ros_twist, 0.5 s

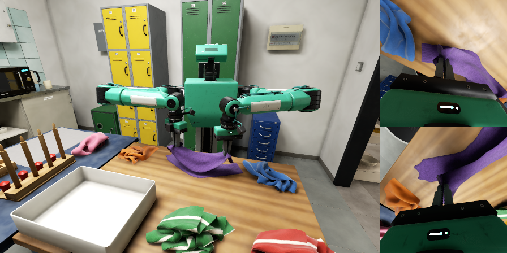R 467 -187 114, 0 0 -100, 71 70 1, 5. L 547 39 113, 1 0 -100, 17 -99 0, 3. Base. Camera 1233 -103 516, -93 -2 -38, -2 100 0

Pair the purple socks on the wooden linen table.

right_twist: {linear: {x: -0.008, y: 0.002, z: -0.001}, angular: {x: 0.00, y: 0.00, z: 0.00}}
right_gripper: {position: 0.007}
left_twist: {linear: {x: -0.010, y: 0.002, z: 0.000}, angular: {x: 0.00, y: 0.00, z: 0.00}}
left_gripper: {position: 0.000}
cmd_vel: {linear: {x: 0.000, y: 0.000}, angular: {z: 0.000}}
